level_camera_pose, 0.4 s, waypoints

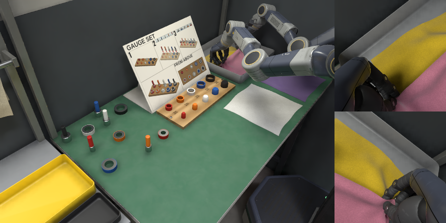R 415 724 1387, 7 98 -16, -74 16 66, 0, tips 18 50 120, 25 59 126, 4 51 123, -12 57 120, -29 54 109. L 287 723 1249, 22 98 -2, 62 -15 -77, 0, tips 12 -40 121, 21 -48 125, 4 -54 122, -12 -55 120, -28 -86 110. Base. Camera 1602, 0 65 76, 100 0 0
R604681597507598484426516566000t500500500i500500500m500500500r500500500l500500500 L572681562522598498562485423000t500500500i500500500m500500500r500500500l500500500 B500500500

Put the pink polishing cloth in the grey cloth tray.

R604681597507598484426516566042t496468504i496515499m500523502r500516501l501520500 L572681562522598498562485423040t503522504i500474500m500482503r499482502l501511499
